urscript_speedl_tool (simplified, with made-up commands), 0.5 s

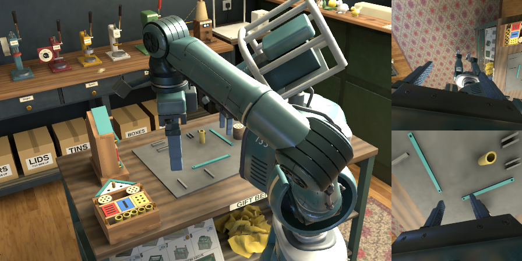R 81 828 1537, -4 100 -4, -34 2 94, 59. L -59 399 680, 0 100 0, -8 0 100, 110. Base. Camera 935, -2 48 88, 100 5 0

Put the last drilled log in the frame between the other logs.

right: speedl(in_tool([-0.161, 0.112, -0.005, 0.00, -0.05, -0.20]), a=5)
right: rq_move(118)
left: speedl(in_tool([0.000, 0.000, 0.000, 0.00, 0.00, 0.00]), a=5)
left: rq_move(0)
set_base([0.000, 0.000, 0.000])
